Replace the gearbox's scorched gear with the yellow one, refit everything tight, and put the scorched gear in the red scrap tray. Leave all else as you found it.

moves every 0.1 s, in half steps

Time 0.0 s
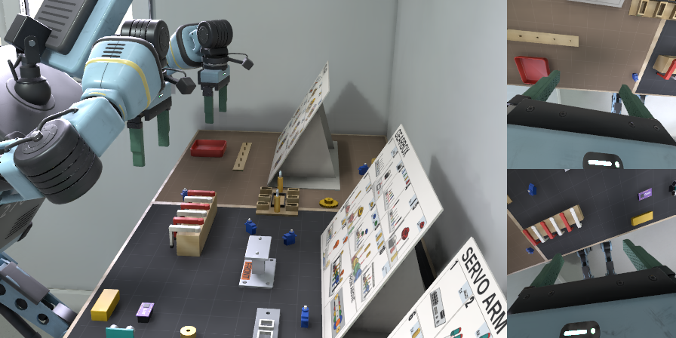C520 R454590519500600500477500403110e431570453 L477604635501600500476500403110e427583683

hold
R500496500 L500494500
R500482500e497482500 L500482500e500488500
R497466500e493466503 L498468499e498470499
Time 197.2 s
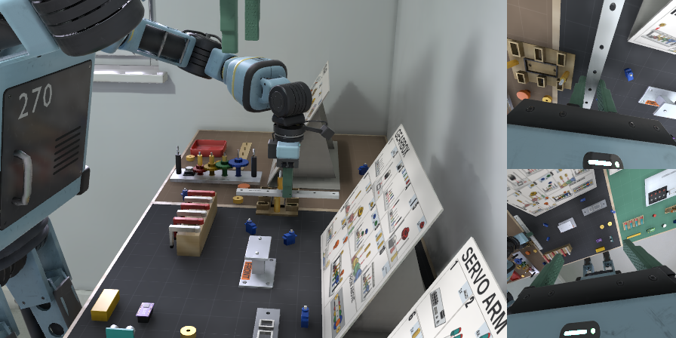C520 R498529462500600500477500403110e460508404 L521625559500600500490500401021e469558615

L464464550
L450486570
L443496579
L439500584
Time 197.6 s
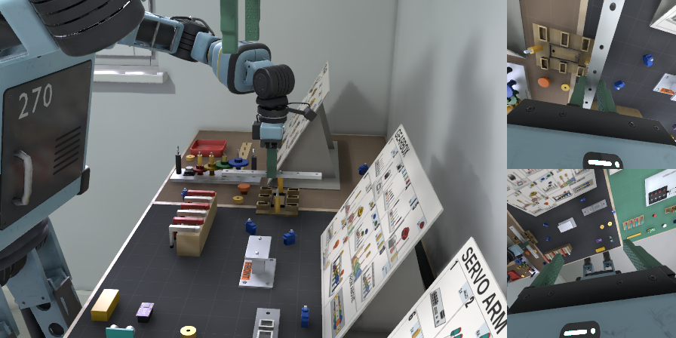C520 R498529462500600500477500403110e460508404 L511620573500600500490500400021e458549627

L439498584
L439498584
L438500586
L440500587
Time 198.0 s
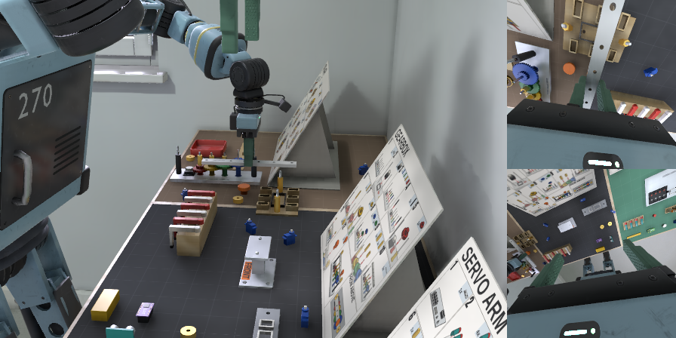C520 R498529462500600500477500403110e460508404 L498620592500600500490500401021e442535636

L440500587
L439498584
L440498583e444438506
L443498579
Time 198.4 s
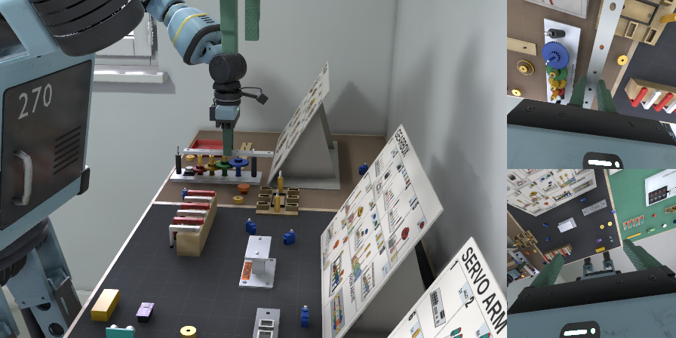C520 R498529462500600500477500403110e460508404 L484620610500600500490500401021e429519639

L450500570
L464500550
L479498532
L489500515
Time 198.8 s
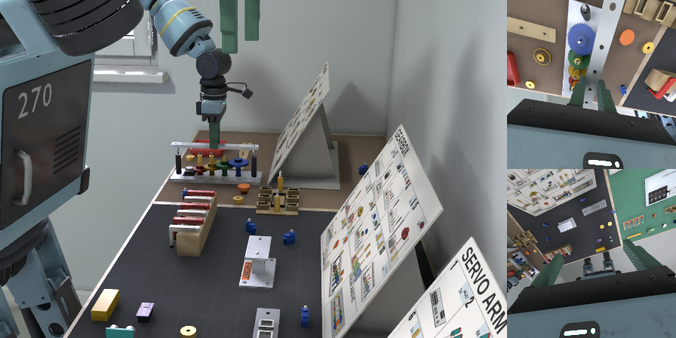C520 R498529462500600500477500403110e460508404 L476620622500600500490500401021e423512639

L496500505
hold
hold
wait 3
L501500506
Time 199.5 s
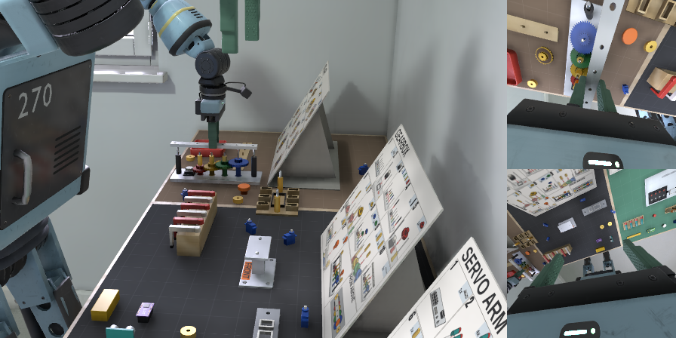C520 R498529462500600500477500403110e460508404 L476620623500600500490500401021e423511639

L502502514
L502502524
L503504530
L503502527
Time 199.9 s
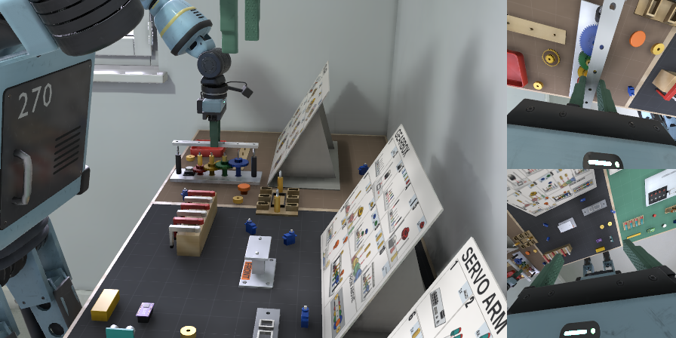C520 R498529462500600500477500403110e460508404 L477621628500600500490500401021e423512639

L503502517
L501506508
L499510502
L500512500
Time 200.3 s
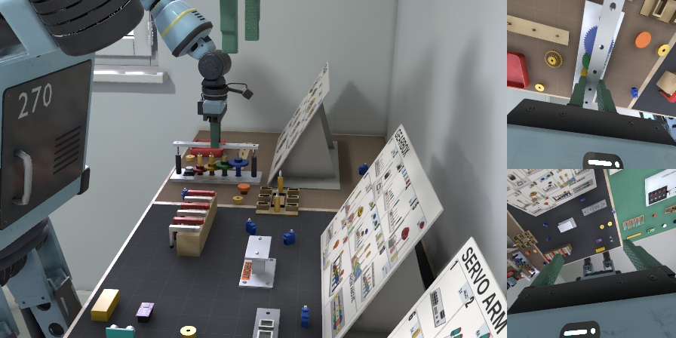C520 R498529462500600500477500403110e460508404 L477623630500600500490500401021e423512639

L500510500
L500506500
L500502500
hold
hold
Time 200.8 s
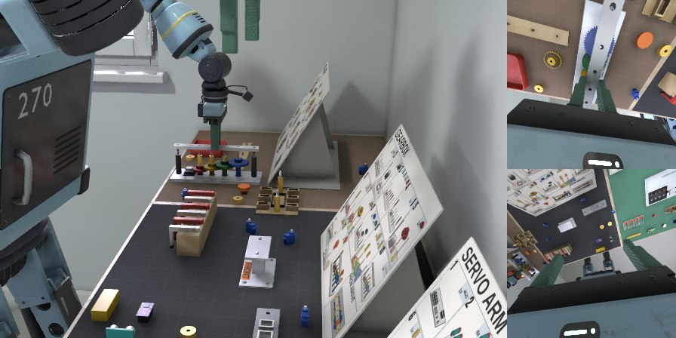C520 R498529462500600500477500403110e460508404 L477624630500600500490500401021e424513639

L500510500
L500522500
L500526500
L500522500
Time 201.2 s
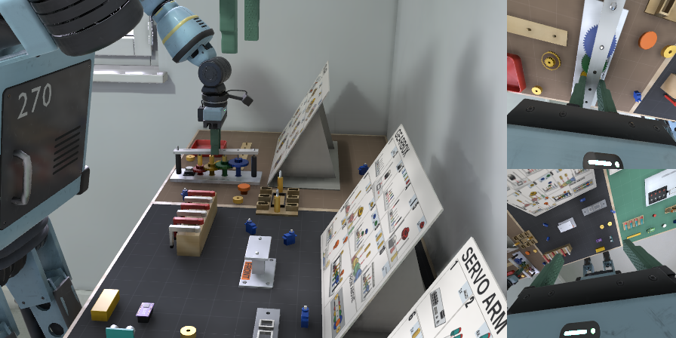C520 R498529462500600500477500403110e460508404 L477628630500600500490500401021e426515639

L500510500
hold
hold
hold
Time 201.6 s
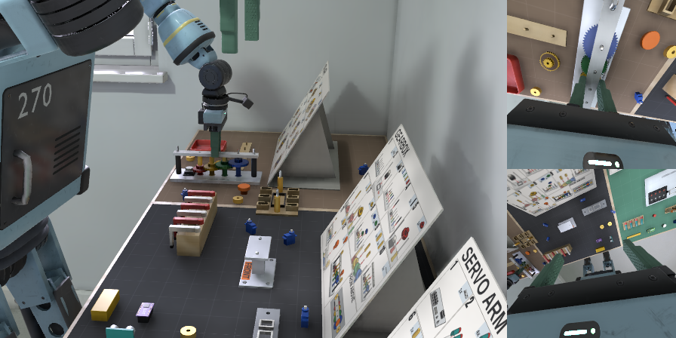C520 R498529462500600500477500403110e460508404 L477629630499600500490500401021e427516639

L501502498500500497514
L501502498500500497513
L500502500
hold
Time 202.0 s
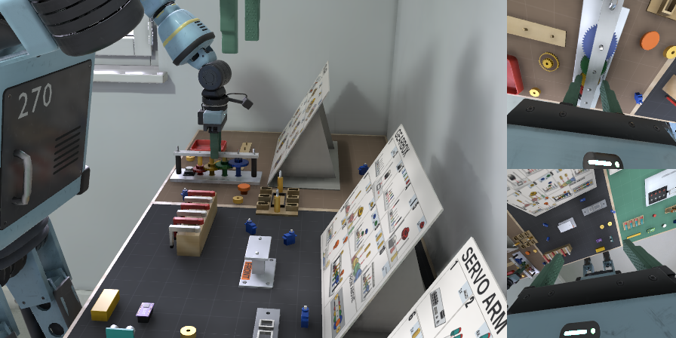C520 R498529462500600500477500403110e460508404 L477629630500600500490500401034e427516639

L502498501
L500488500500490500500
L500478500500480500500
L498466503500472500500
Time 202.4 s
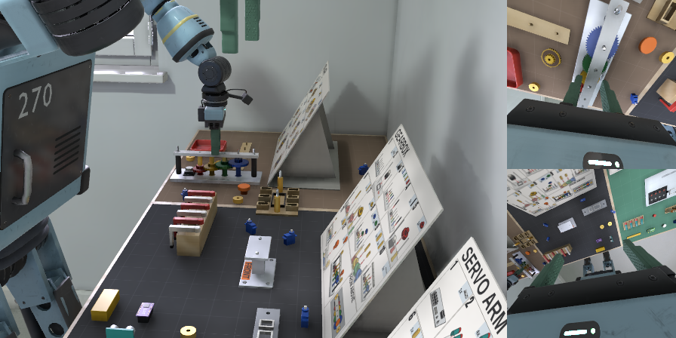C520 R498529462500600500477500403110e460508404 L477626630500600500500500400034e425515639

L494460508500466500507
L484470525500462500500
L474486546500462500500
L463498565500462500500e472486497
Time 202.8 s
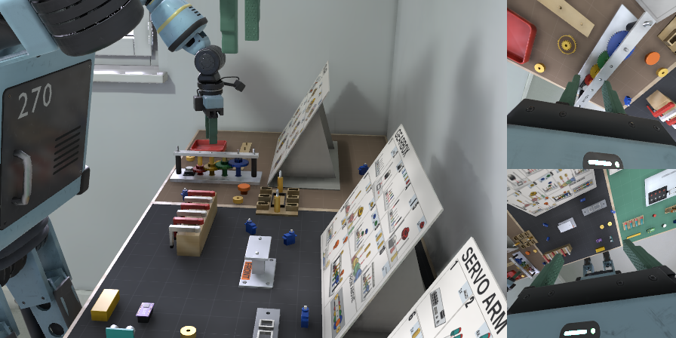C520 R498529462500600500477500403110e460508404 L473620637500600500528500404041e421509638

L455502576500462500500
L453506579500462500500
L453514579500462500500
L455532573500462500500
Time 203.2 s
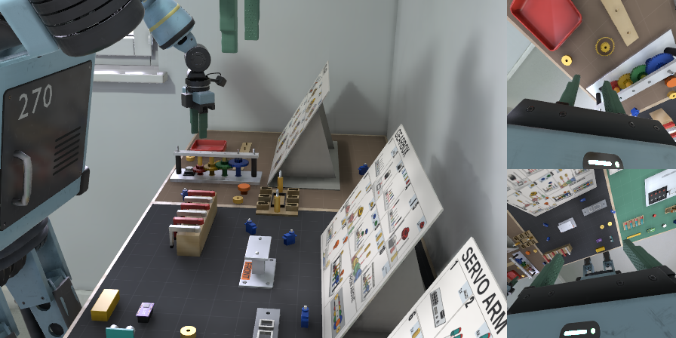C520 R498529462500600500477500403110e460508404 L462623654500600500555500416041e416508638

L459548567500464500500
L469556554501464498500
L476556540501464498500
L484542525500468500500
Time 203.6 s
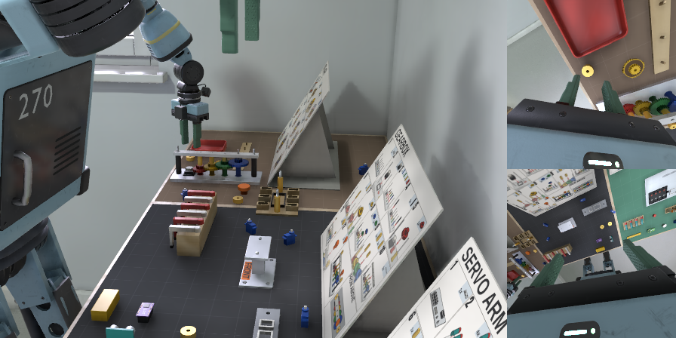C520 R498529462500600500477500403110e460508404 L456635665500600499575500434041e419516640

L491526516502476501500
L497512508502486501500
hold
hold
hold
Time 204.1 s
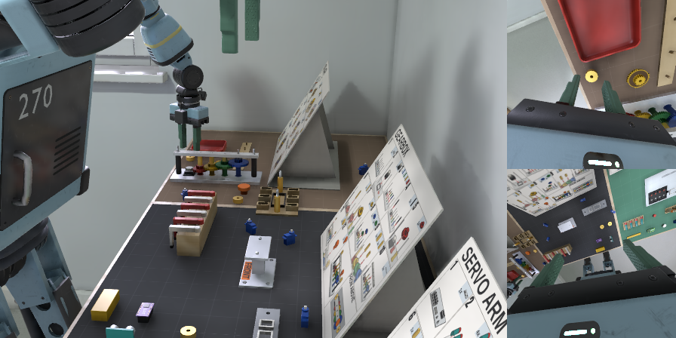C520 R498529462500600500477500403110e460508404 L455637667500600500581500441041e421518640

hold
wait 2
L500508500
L500516500500498500500
L500526500
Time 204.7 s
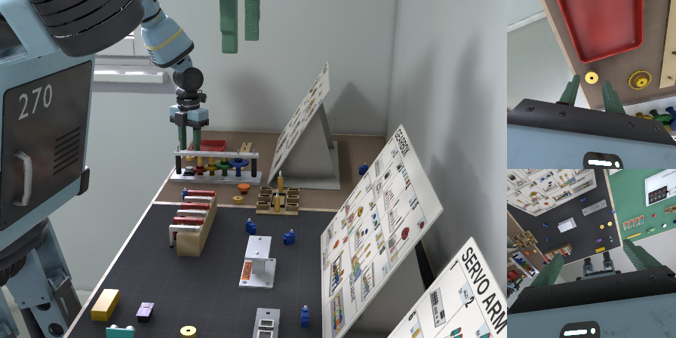C520 R498529462500600500477500403110e460508404 L455640667500600500581500442041e422519640

L500530500500496500500
L502526501
L500520500500498500500
L500510500
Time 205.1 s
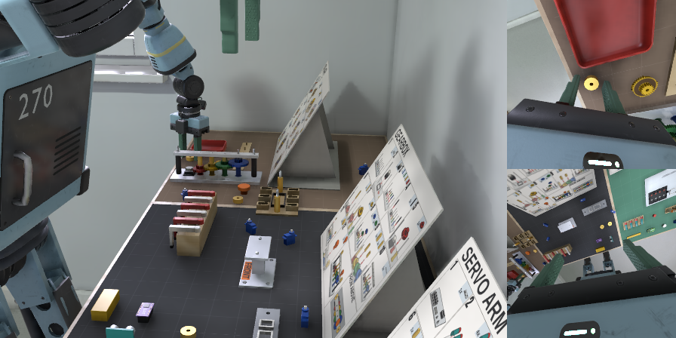C520 R498529462500600500477500403110e460508404 L455645667500600500582500443041e425524640

hold
hold
L500500500500500500472
hold
hold
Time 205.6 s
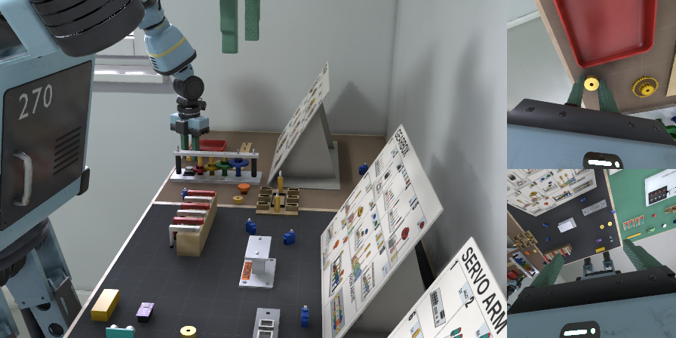C520 R498529462500600500477500403110e460508404 L455645667500600500583500443025e425524640

hold
L500498500
L500490500
L500478500500498500500
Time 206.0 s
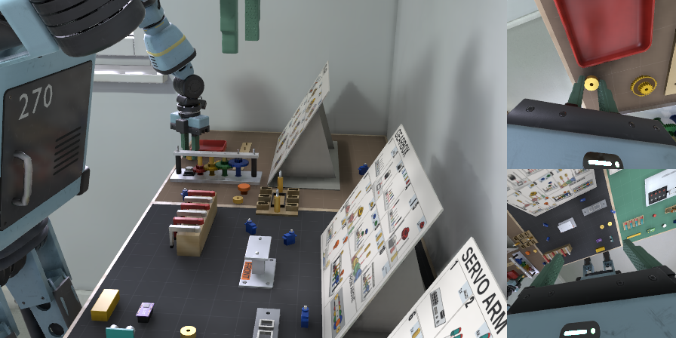C520 R498529462500600500477500403110e460508404 L455643667500600500583500444025e425523640

L498456496500490500500
L499436492500480500500
L496424475500470500500
L496422458500466500500
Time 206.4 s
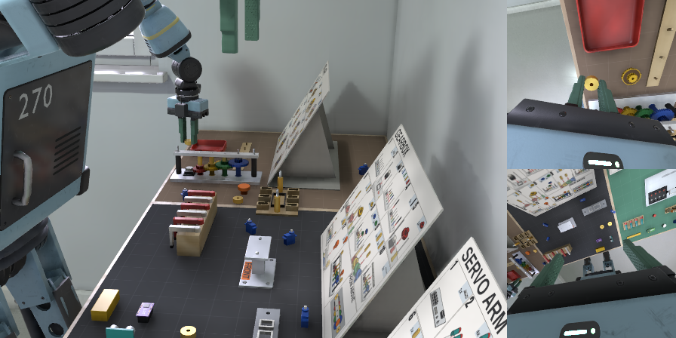C520 R498529462500600500477500403110e460508404 L455629663500600500591500459025e419513639

L492430443500464500500
L492442430500462500500
L491456420498462499500
L492468415498462499500e509446477
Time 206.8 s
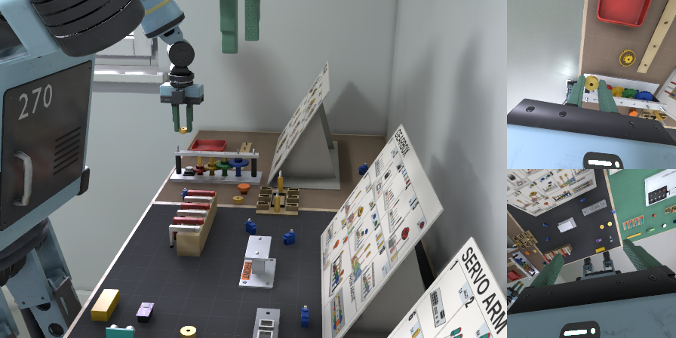C520 R498529462500600500477500403110e460508404 L453617647500600500599500486025e417496634

L491480420500462500500e521456478
L492486430500462500500e530462479
L495492449499466502500e529474484
L497494470500474500500
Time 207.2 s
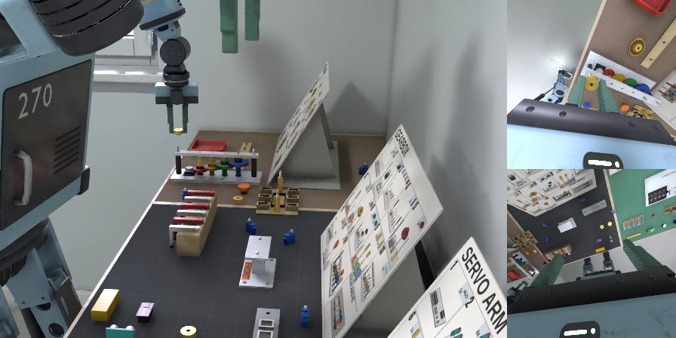C520 R498529462500600500477500403110e460508404 L451614633500600500599500512025e423488629

L498500486500486500500
L501500496498496499500
L500500500
hold
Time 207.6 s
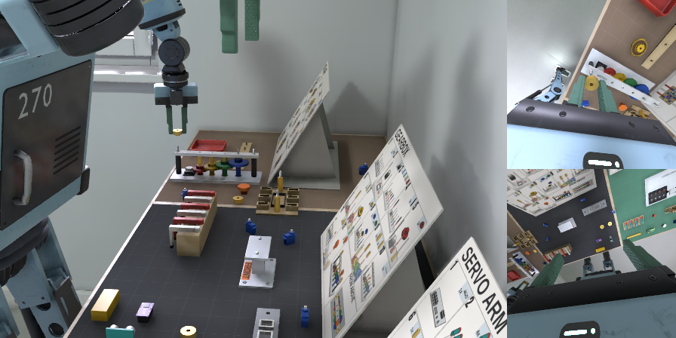C520 R498529462500600500477500403110e460508404 L451614632500600500599500515025e424487629

hold
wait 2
L500510500
L500522500
L498530499
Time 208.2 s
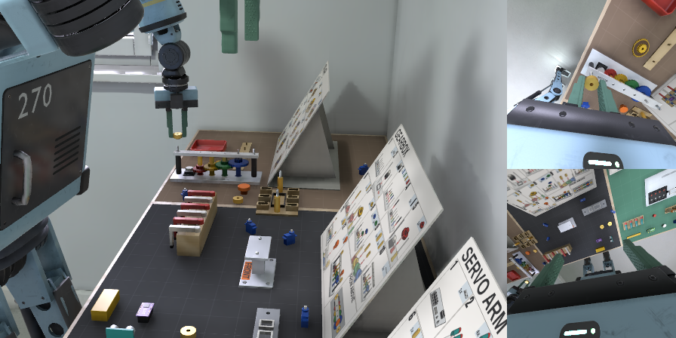C520 R498529462500600500477500403110e460508404 L451618632500600500599500516025e425489630

L498532499
L498526499
L500518500
hold
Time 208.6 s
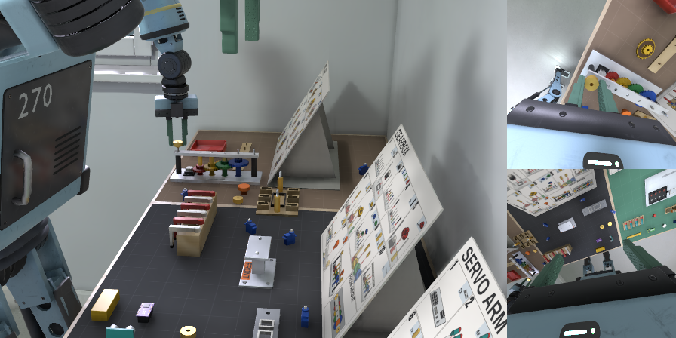C520 R498529462500600500477500403110e460508404 L451623632500600499599500516025e429493631

hold
hold
L500504500
L500510500
L500512500
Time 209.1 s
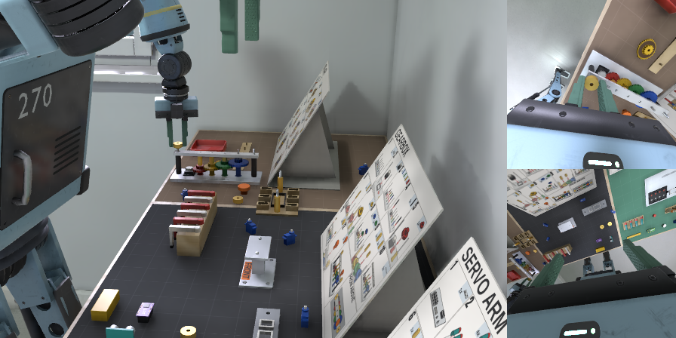C520 R498529462500600500477500403110e460508404 L451624632500600499599500516025e430494632

L500508500
L500504500
hold
hold
hold
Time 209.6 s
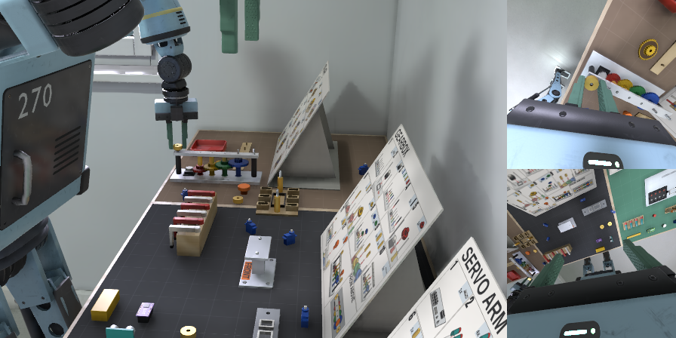C520 R498529462500600500477500403110e460508404 L451625632500600499599500516025e430495632

L502502501500546500500
L502502501500592500500
L502502501500608500500
L502502501500612500500
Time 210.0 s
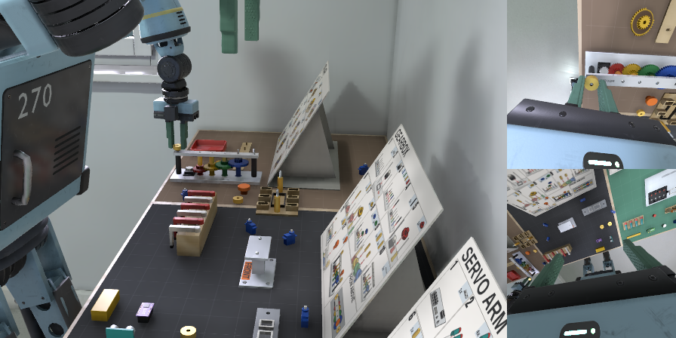C520 R498529462500600500477500403110e460508404 L451625632500600500593500463025e431495632

L502502501500612500500
L502500501500610500500
L502500501499612502500
L502500501500610503500
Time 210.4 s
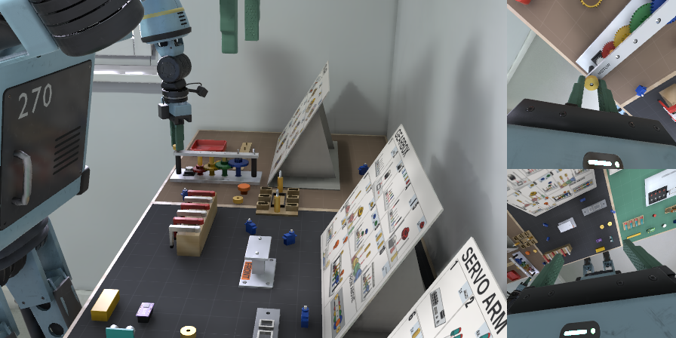C520 R498529462500600500477500403110e460508404 L451625632500600499534500406025e433495631

L502500501500610500500
L502500501500610500500e514498495
L502500501500610500500
L502500501500610500500
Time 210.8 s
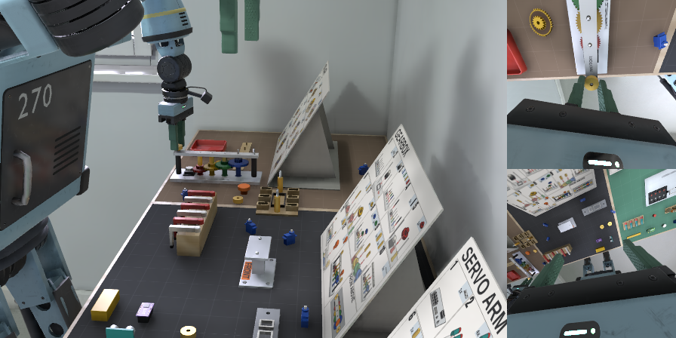C520 R498529462500600500477500403110e460508404 L451625632500600500454500411025e435494630

L502500501500610500500
L502500501499610502500
L503500500500610503500
L503500500502610501500
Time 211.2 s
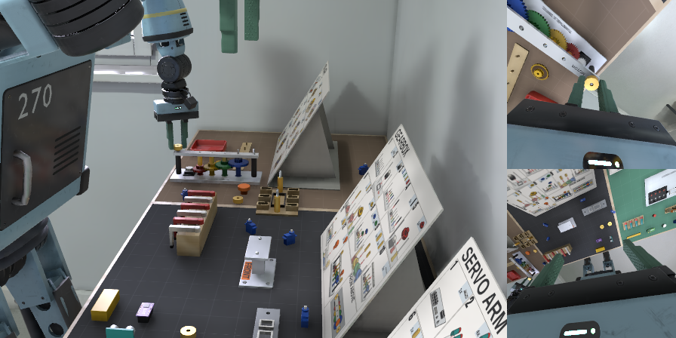C520 R498529462500600500477500403110e460508404 L451625632500600500403500474025e436494630

L502500501499610502500e507498497
L502500501499610502500
L502500501499612502500
L502500501500612500500
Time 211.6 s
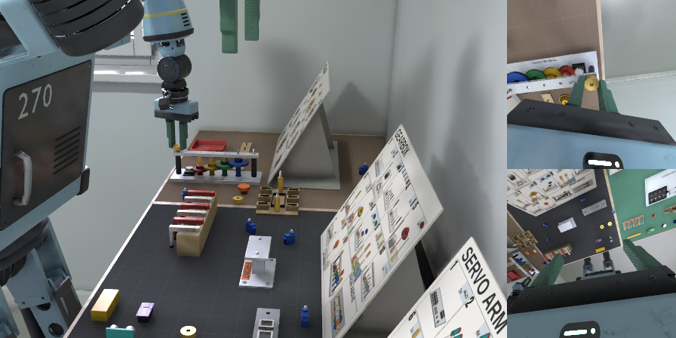C520 R498529462500600500477500403110e460508404 L451625632500600499416500554025e437494630

L502500501502610501500
L502500501502610501500
L502500501499610502500e510498497
L502500501499602502500
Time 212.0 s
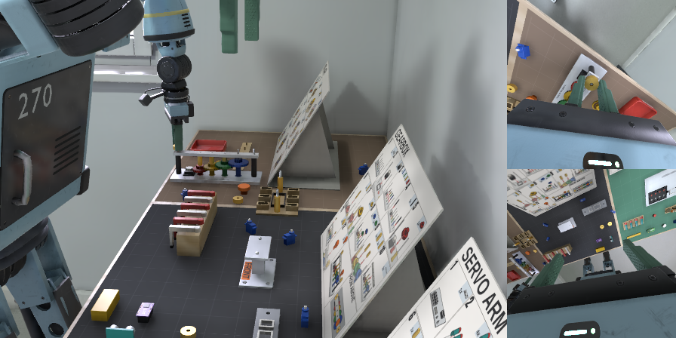C520 R498529462500600500477500403110e460508404 L451625632500600500481500598025e439494629

L502500501500568500500
hold
L502500501500504500500
hold
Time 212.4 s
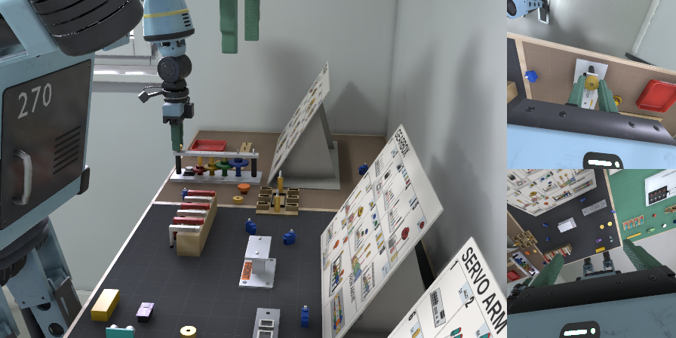C520 R498529462500600500477500403110e460508404 L451625632500600500512500599025e438494629

hold
L502500501500500500514
L502500501500498500509
L500500500
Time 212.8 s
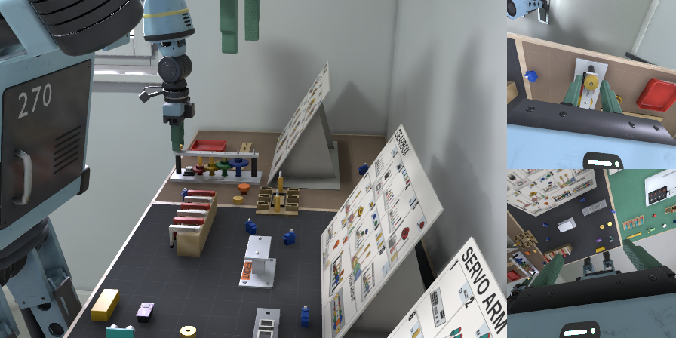C520 R498529462500600500477500403110e460508404 L451625632500600500512500599034e438494629

hold
L498500499500494500500
L500500500500456500500
L500500500501414498500e501500498
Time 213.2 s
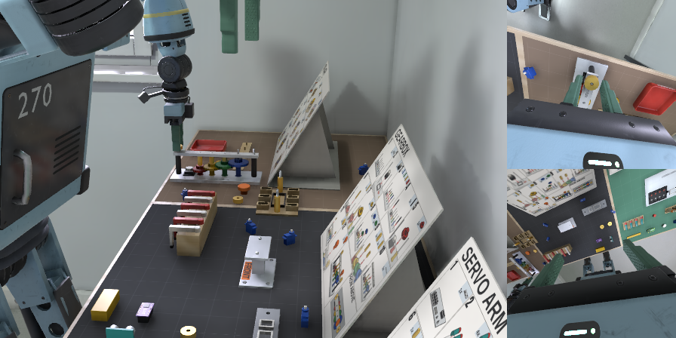C520 R498529462500600500477500403110e460508404 L451625632500600499497501600034e438494629

L500500500501394498500
L500500500500390500500
L500498500500390500500
L500500500500392500500e503500500
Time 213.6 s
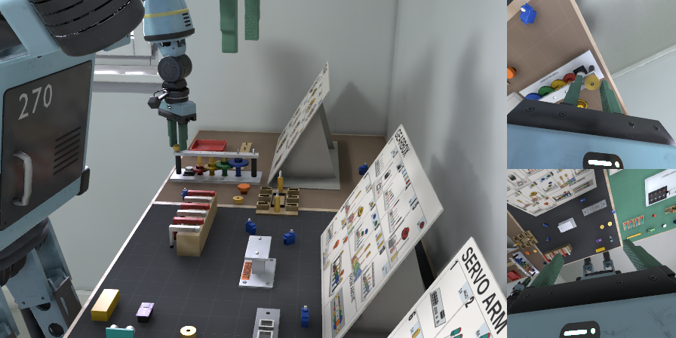C520 R498529462500600500477500403110e460508404 L451625632500600500425500567034e439494629

L500500500501392498500e496502502
L500500500501392498500
L498500499500390500500
L500502500500390500500
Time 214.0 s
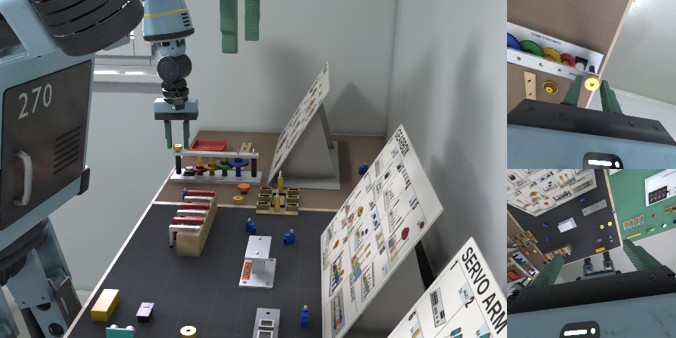C520 R498529462500600500477500403110e460508404 L451625632500600500400500491034e438494629

L500502500500390500500e499502502
L500500500500392500500e493500503
L500500500501392498500e493502503
L500500500501392498500
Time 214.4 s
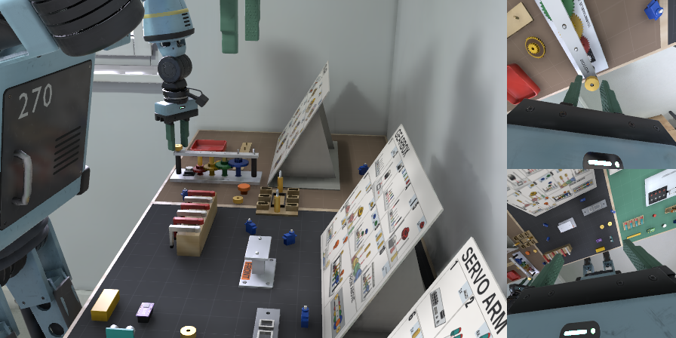C520 R498529462500600500477500403110e460508404 L451625632500600500439500421034e437494629

L500500500500390500500
L500500500500390500500
L500500500501392498500e497500500
L501500498501392498500
